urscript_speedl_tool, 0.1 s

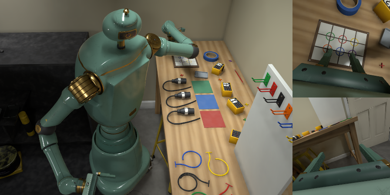R -160 1083 573, 99 7 -8, -8 11 -99, 110. L 255 942 1585, 48 88 2, 4 0 -100, 55. Base. Camera 1817, 0 66 75, 100 -1 0

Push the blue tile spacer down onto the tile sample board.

speedl(in_tool([0.000, 0.000, 0.000, 0.00, 0.00, 0.00]), a=5) # right
rq_move(0) # right
speedl(in_tool([-0.033, 0.002, -0.125, 0.00, 0.00, 0.00]), a=5) # left
rq_move(93) # left
set_base([0.000, 0.000, 0.00])
